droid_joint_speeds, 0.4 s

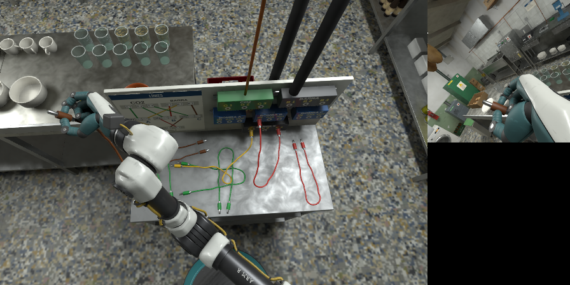R joints 72 -8 89 9 -80 78, 675 -95 1513, 57 80 -18, 82 -58 0, 2, tips 19 34 106, 18 58 108, 6 45 63, -10 43 56, -22 42 51. Torso joints 444. Base. Camera 276 -160 2003, 26 -24 -93, -69 -72 -1

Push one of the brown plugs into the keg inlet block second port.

[0.00, 0.00, 0.00, 0.00, 0.00, 0.00, 1.00, 0.000, 0.000, 0.000, 0.000, 0.000, 0.000, 0.000, 0.000, 0.000, 0.000, 0.000, 0.000, 0.000, 0.000, 0.000, 0.000, 0.000, 0.000, 0.000]
